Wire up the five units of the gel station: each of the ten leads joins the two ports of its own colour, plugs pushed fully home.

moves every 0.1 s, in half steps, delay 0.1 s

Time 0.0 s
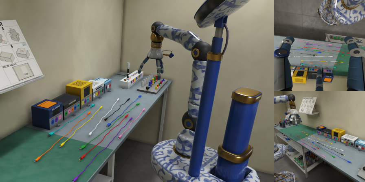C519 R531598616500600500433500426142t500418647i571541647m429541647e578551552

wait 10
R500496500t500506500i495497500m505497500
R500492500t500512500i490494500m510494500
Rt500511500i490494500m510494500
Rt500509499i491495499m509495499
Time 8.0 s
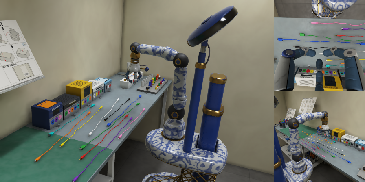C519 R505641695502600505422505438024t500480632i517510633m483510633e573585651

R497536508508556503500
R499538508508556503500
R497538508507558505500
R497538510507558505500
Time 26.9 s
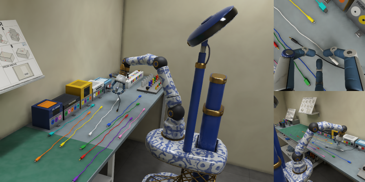C519 R474672719476592469502532595023t500480632i517510632m483510633e546599683

R521508408486498478500
R519522412486496478500
R515540421488496480500
R513548445490498485500
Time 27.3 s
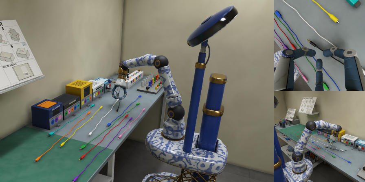C519 R479676699491591460506540591023t500480632i517510632m483510633e546595676

R508546467493500491500
R504536484
R500524496
R500514502
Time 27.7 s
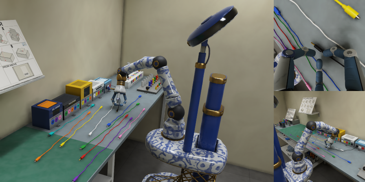C519 R480685692496590457508544590023t500480632i517510632m483510633e544596676

hold
hold
R500500500
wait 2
R501508494500502500500
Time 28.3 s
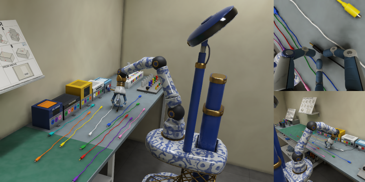C519 R480686692496590457508544590023t500480632i517510632m483510633e544597676

R501516490500506500500
R501520490500506500500
R501520492
R500516496
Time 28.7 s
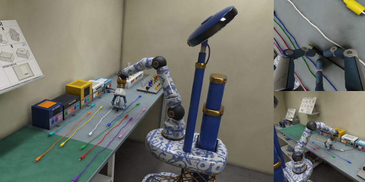C519 R480690690495590457511544589023t500480632i517510632m483510633e544596676

R500510500
R500506500
Ri500501501
Rt500506500i496499501m504499501
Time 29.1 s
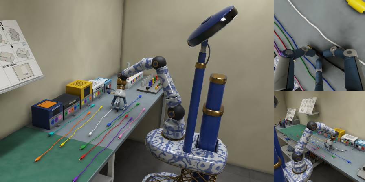C519 R480691690495590457511543589022t500480632i517509632m483508632e543597676

Rt500505500
Ri496499500m504499500
Rt500504500i496498500m505498500
Ri496497500m504498500
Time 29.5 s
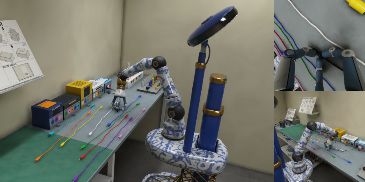C519 R480691690495590457511544589016t500482632i513508633m487507633e543597676

R500506502500502498500i496497500m504498500
Rt500504501i501500500
Rt500503501m501500500
hold
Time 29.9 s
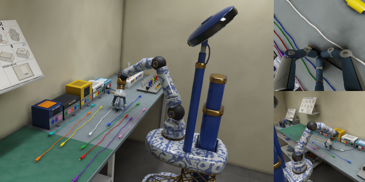C519 R480691690495590457512544589010t500486631i512506633m490506633e543597676

Rt500502502
Rt500502502
hold
Rt500502503
Rt500501503
Rt500499503i499500500
Rt500498502i496498498m504497498
Ri495498497m504497497
Rt500499502m504497497
R500504498
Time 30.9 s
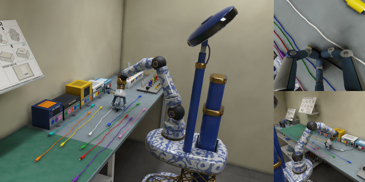C519 R480691690495590457512544589007t500489629i512506633m491505633e543597676

R500498498
R500492498
R500484498
R500480500
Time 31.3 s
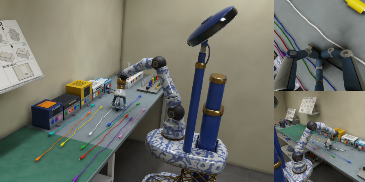C519 R480690690495590457512544589006t500489630i511506632m491504632e543597676

R500480500
R500478500
R500478500t500500499i498499499
R500484500
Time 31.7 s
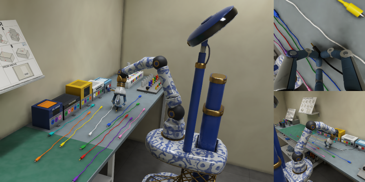C519 R480686690495590457512544589006t500489631i511506632m492504632e545596675

R500492500
hold
hold
R500484502502510500500
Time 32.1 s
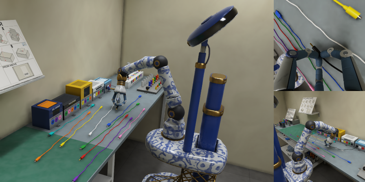C519 R480683690495590457512544589005t500489630i511505632m492504632e545595674

R499468506506522499500
R495462522508532499500
R491466541510542499500
R487472555510546501500
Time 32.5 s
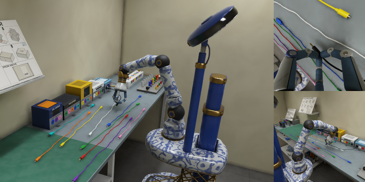C519 R480678692489592462526540588005t500489630i511505632m492504632e548593671

R485480559508544503500
R485490561508544503500
R484496565507546505500
R484498565505546507500
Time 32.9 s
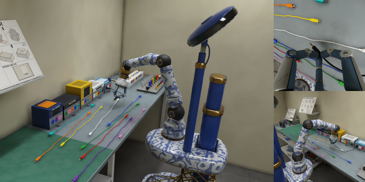C519 R476673706477594474555535576005t500489630i511505632m492504632e550592671

R484500565503546508500
R484500565501546510500
R484500565501544510500e502504516
R484500565501544512500
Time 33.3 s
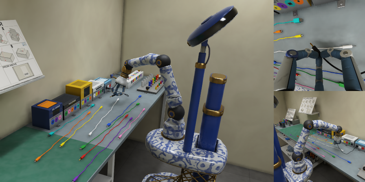C519 R472673721464592486576537553005t500489630i511505632m492504632e549593673

R484500563498544514500
R484500565496544516500
R484500565496544518500
R484504565494542517500
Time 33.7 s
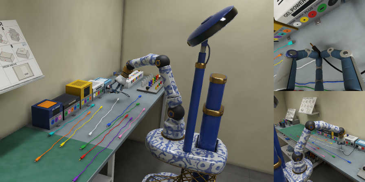C519 R468673735453588498585546525005t500489630i511505632m492504632e549595677

R484508563492540519500
R484512563491540521500
R481518560491538521500t500500501i497499498
R474528547494528515500
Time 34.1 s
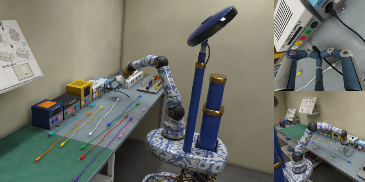C519 R465674748443582508582557498005t500489630i511505632m492504632e547597682

R472532533497516510500
R476526517499508506500
R483518506
R490508501i497499499
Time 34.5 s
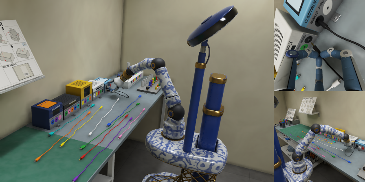C519 R460680758438577516574564481005t500488631i511505632m492504632e543602687

R496504502
hold
Rt500501500i496499498m504499498
hold
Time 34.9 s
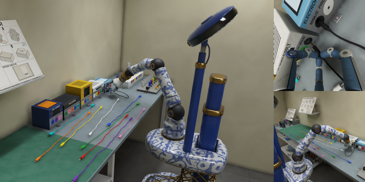C519 R458682759437576517574565481005t500488631i511505632m492504632e542603688

hold
Rt500501500
hold
hold
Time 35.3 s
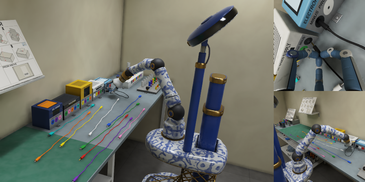C519 R458682759437576517574565481005t500489631i510505632m492504633e542603688

hold
hold
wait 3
Rm505498497
hold
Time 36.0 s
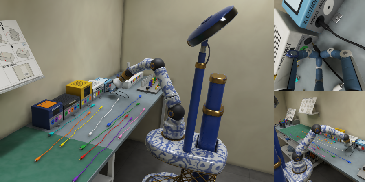C519 R458682759437576517574565481005t500489631i510505632m492504633e542603688

hold
R496500500501496506500
R494498499501492512500
R496498502501494510500
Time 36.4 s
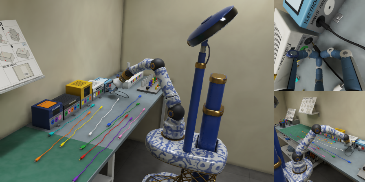C519 R457682759437576516573565481005t500489631i511505632m492503633e543603689

R496498502501496508500
R494498501
R494500503
R490500501
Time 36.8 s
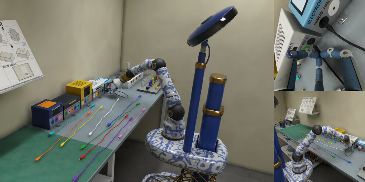C519 R456682759431571514569571485005t500489631i511505632m492503633e545604691

R492500503
hold
hold
R500498500t500501500
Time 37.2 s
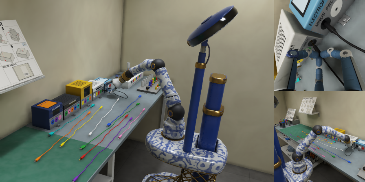C519 R454682759431571514569571485005t500489631i511505632m492503633e544604692

hold
hold
R496500502i496498498
R492500503
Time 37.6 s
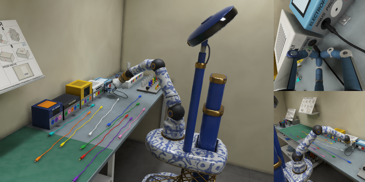C519 R454682759431571514569571485005t500489631i511505632m492504633e544604691

R490500503
R488500503
R485500504
R486500502
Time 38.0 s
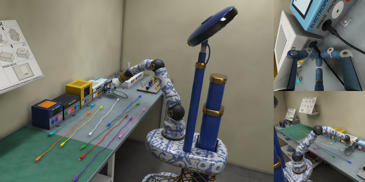C519 R453682760431571514569571485005t500490631i510506632m492504633e542605692

R490500501
hold
hold
hold
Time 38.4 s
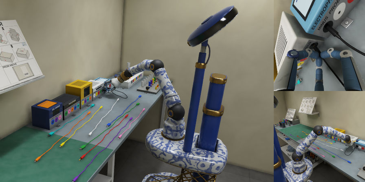C519 R452682761431571514569571485005t500490631i510506632m491504633e542606692

R488500501t500506496i489493493m512494491
R484500502t500513490i481488483m521489480
R479502504t500518484i473484471m528484467
R477502505t500515488m529484468
R479500506
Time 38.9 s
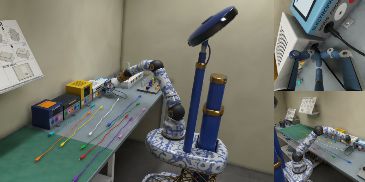C519 R451682761431571514569571485001t500496628i509506631m490504633e541607693

R477498505i473484472m530484468
R477500505
hold
hold
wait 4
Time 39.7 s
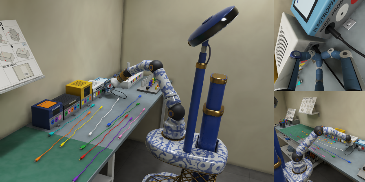C519 R450682761431571514569570485001t500498627i509507631m490506633e540607693

R490500501t500510492i475484476m529484472
R498500498t500509493i477484478m527484474
R500502496t500505496i482488485m521488482
Rt500496501i493495495m508496493
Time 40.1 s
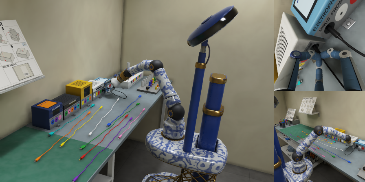C519 R451682761431571514569571485000t500497628i509506632m490504634e541607693

Rt500490504i502501500m499503498
Rt500491504i504502501m497504499
Rt500493503i505503501m497505499
Rm497503500
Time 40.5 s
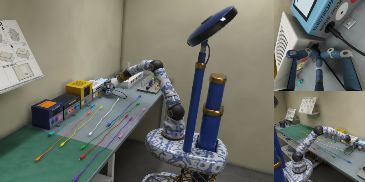C519 R451682761431571514569571485009t500487632i511506632m489506632e541606693

Ri501501500m499501500
Rt500499500i501500500m499500500
R504498498t500499500
R506498497t500498500i501501500m498501500
R508500497t500498500i501501500
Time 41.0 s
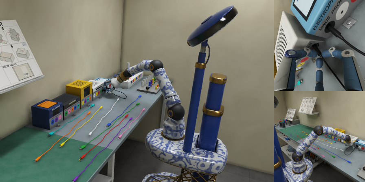C519 R451682760431571514569571485014t500485632i513508633m487508632e541606692

R508498497t500497500i502501500m498501500
R508482497t500496500i503502500m497502500
R509466493502498496500
R518462482510496483500
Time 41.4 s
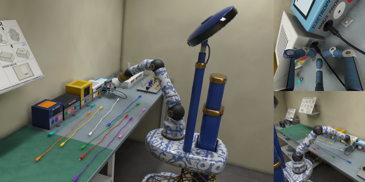C519 R453681760431571514569571485019t500482632i515509633m485509632e543605691

R528466469520492470500i501500500
R533474460523490460500
R535484456526488453500
R538492454526486451500
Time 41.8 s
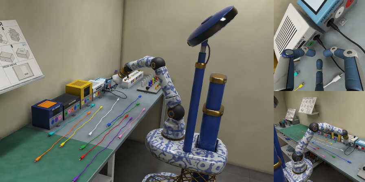C519 R459673754445581520582557497024t500480632i517510633m483510632e542599680

R538498452524486449500
R538506454522486448500
R535514456520484448500
R535526460519484446500
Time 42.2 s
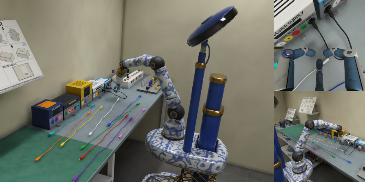C519 R468673744474591532596523514024t500480632i517510633m483510632e539596668

R531536463516486448500
R522542468513488457500
R517542478508492469500
R509536489
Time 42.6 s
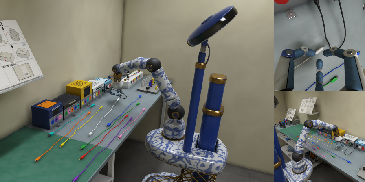C519 R475680736503591541596485526024t500480632i517510633m483510632e533598661

R502526496501500494500
R500514500
R500506500
R500502500
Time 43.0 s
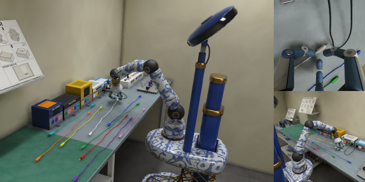C519 R476685735509590543594478526024t500480632i517510633m483510632e529600660

hold
hold
hold
R501508506
R501514510500502502500
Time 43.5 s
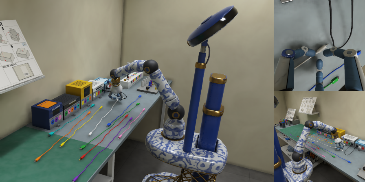C519 R476686735509590543594478526024t500480632i517510633m483510632e529600660

R501518510
R501518506500502500500
R500514502
R500510500
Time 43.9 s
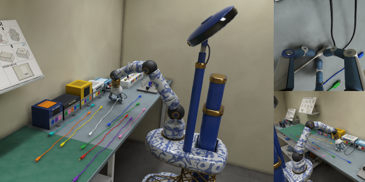C519 R477690737509590543594478525024t500480632i517510633m483510632e527601661

hold
hold
Rt500503501i497499500m502499501
Rt500505501i495498500m503498501
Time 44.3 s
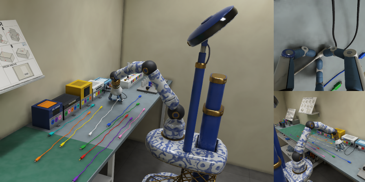C519 R476691737509590543594478525023t500480632i517510633m483510632e527602661

Rm504497500
Rt500504500i496497500m504497500
R500504500t500504500i496497501m504497500
Rt500504500m504498500
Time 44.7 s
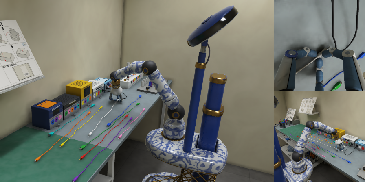C519 R476690737509590543594478525014t500485633i513508632m487508632e527602661

Rt500504500i497498501m504498500
Rt500500499i500500501m502499499
Rt500501498i498499499m504498497
hold
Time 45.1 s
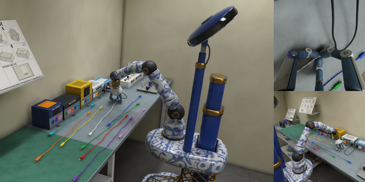C519 R476690737509590543594478525008t500489633i510506631m489506634e527602661

Rt500502499i498499500m504497497
hold
hold
R502498500i500500502
R502492500
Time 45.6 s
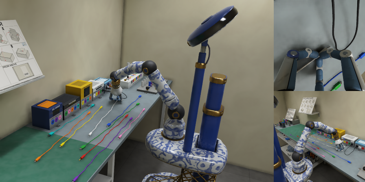C519 R476691737509590543594478525006t500489632i509505629m490506633e527602661

R500486500t500503498
R500482500
R500478500i499500500
R500476500i500500501m502498498
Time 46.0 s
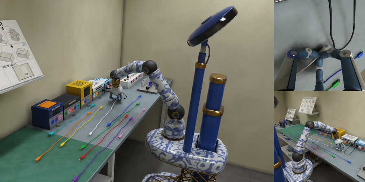C519 R477688737510590543594478525005t500489632i509505631m491506632e528601661

R500478502t500502499m502498499
R500482502
R500488500i499499500
hold
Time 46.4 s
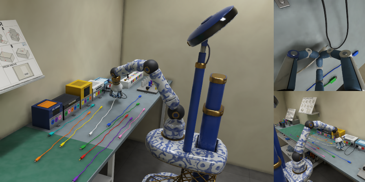C519 R477684737509590543594478525005t500489632i509505632m491506633e530600661

hold
hold
R500486500496490502500
R502472504491478505500
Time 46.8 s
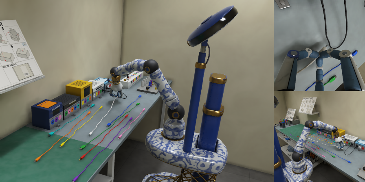C519 R477683737510590543594478525005t500489633i509505632m491506633e530600660

R502466520489466509500i499499498m501498499
R498468536489458511500
R496474548488456513500t500503498
R496480552490454513500t500504498i498499499m502497498
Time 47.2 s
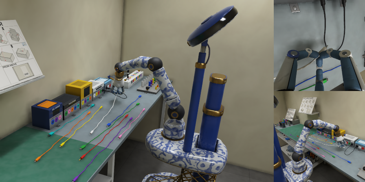C519 R476677740498593537588484545005t500489633i509505631m490506633e537596665

R495488556492454515500
R495492560496454518500t500503498i499500500m504497497
R495496562498454518500
R495498560500454520500
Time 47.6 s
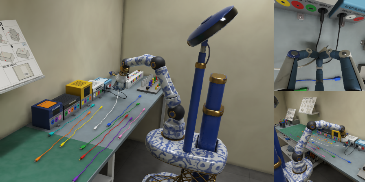C519 R474673753474593525565498576003t500490633i507504630m490506633e542597676

R495500560503454523500
R495502560505454523500
R495506560507456523500e529538574
R495508560509458525500
